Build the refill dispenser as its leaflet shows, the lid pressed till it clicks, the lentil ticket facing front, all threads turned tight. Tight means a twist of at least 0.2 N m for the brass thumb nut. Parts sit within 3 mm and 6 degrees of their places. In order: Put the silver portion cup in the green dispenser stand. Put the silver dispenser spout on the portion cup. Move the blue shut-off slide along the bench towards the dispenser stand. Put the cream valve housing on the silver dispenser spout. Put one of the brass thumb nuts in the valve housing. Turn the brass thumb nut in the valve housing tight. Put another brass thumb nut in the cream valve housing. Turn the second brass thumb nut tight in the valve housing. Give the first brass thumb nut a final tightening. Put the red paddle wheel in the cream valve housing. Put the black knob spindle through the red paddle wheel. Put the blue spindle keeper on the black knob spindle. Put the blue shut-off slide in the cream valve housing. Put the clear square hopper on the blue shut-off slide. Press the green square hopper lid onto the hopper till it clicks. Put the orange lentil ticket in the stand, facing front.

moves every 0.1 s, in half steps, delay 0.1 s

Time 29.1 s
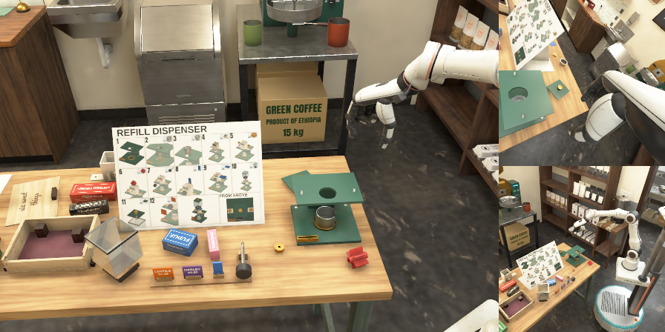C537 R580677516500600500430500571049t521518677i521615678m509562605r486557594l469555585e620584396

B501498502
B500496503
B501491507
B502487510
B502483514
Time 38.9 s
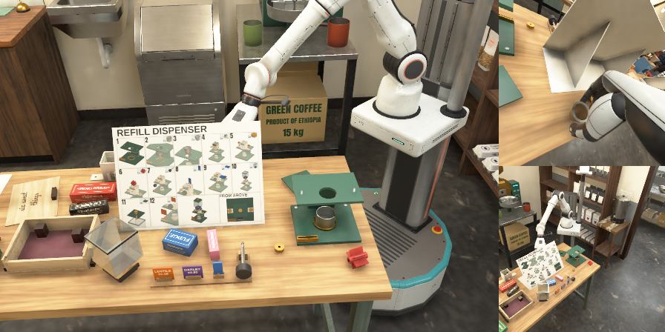C537 R489725552500600500437500422035t521527677i522604678m509562605r486557594l469555585e582594601

Rt500505500i500494500
Rt500505500i500494500
Rt500501500i500498500
Rt500505499i500494499m500500499r500500498l501500499
Rt501510498i501489497m500499495r500500496l501501496
Rt501513497i501487496r500500496l501501496
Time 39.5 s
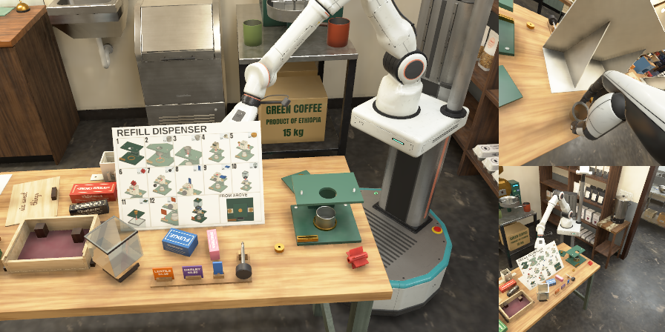C537 R489725552500600500437500422027t521532677i521598678m509562605r486557593l470555584e582594601

Ri501488497m500500495r500500496l501501496
Rt501513498i501488498m500500495r500500496l501501497
Rt501512498m500500496r500500496l501501497
Rm500500496r500501496l500501497
Rm500500496r500501496l500501497
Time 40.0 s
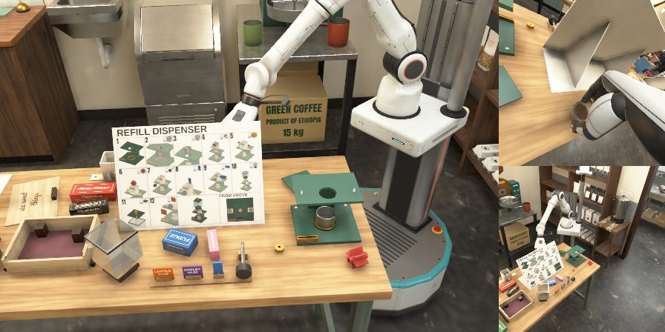C537 R489725552500600500437500422024t521534676i521597678m509561596r486557586l470557577e582594601

R503494501m500500496r499501496l500501497
R504474503m500501496r499501497l500501497
R509452505
R524434513t500512498m500502498r500502498l500501498
R541428523
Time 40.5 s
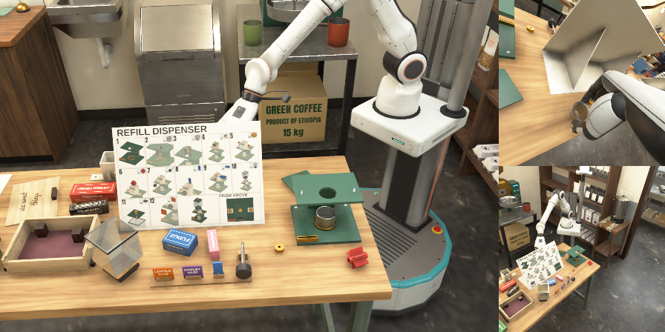C537 R490718553500600500437500422025t521534676i521597678m509562590r486558581l469559573e589590603

R558418526500498500500
R570410522501496497500r499502499
R579406514501492497500
R586404504501490497500
R584406485503490496500
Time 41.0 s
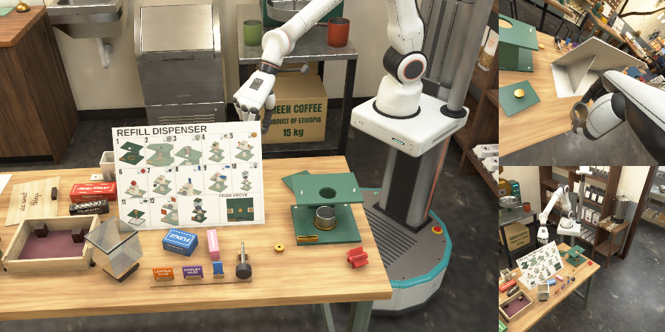C537 R507695558498600499440498420025t521534676i521597678m509564589r485561579l469560572e615580609

R577406466502488495500
R564412443502484495500
R557420423500482496500
R558434411500482496500
R567444407500482496500
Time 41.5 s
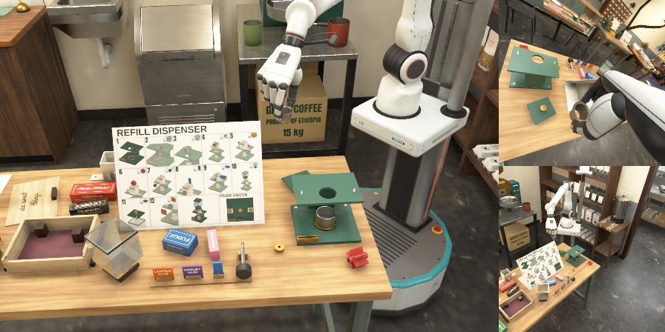C537 R526672544499600500451500413025t521534676i521596678m509564589r485561579l469560572e631579613

R575458405499480498500
R581468405499480498500
R587486408498480496500
R590502409496480497500
R576526412497482499500
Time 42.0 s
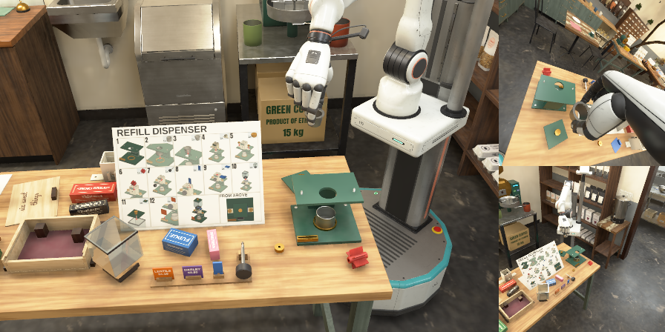C537 R548664519500600502467502406025t521534676i521596678m509564589r485561579l469560572e633579615

R556548407497484499500
R520562411496488497500
R492564417496492497500
R480558434496494497500
R479550450
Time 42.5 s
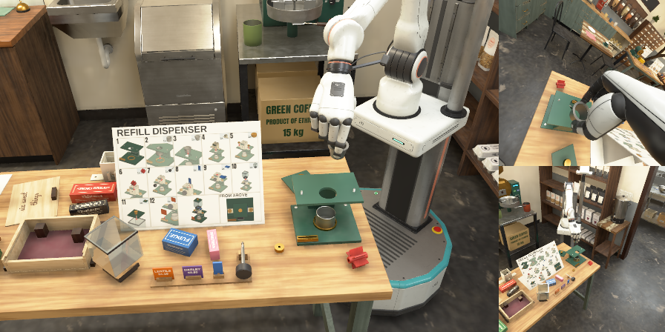C537 R556676497501600502478503403025t521534676i521596678m509564589r485561579l469560572e623579604

R476542463
R477540469
R478534477496500502500
R481528483
R487516491
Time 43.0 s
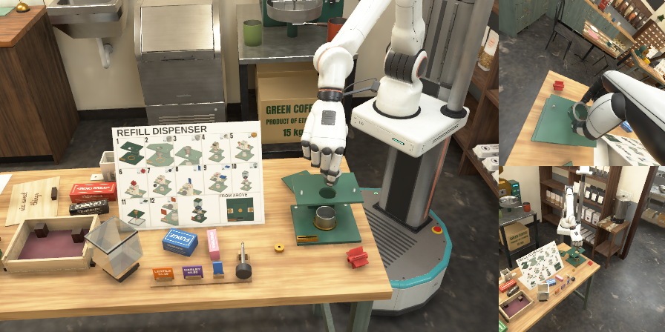C537 R550689486501600502480502402025t521534676i521597678m509564589r485561579l469560572e612584591

R494508496
hold
hold
R501498502498500501500
hold
